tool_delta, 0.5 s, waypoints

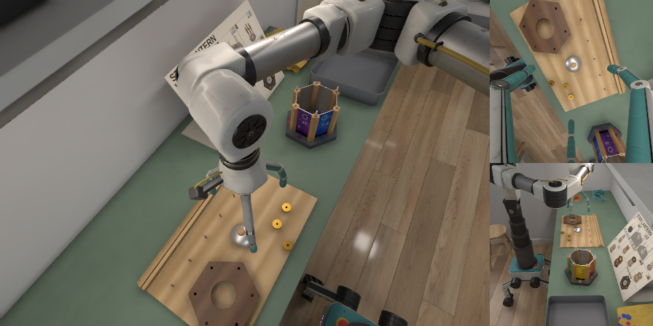R -33 521 212, 0 100 0, -7 0 100, 165, tips 0 -89 200, 77 44 200, -77 44 200. Base. Camera 706, -7 85 52, 100 8 0

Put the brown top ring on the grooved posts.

R572361511500500511499i500500500m500500500 B500500500
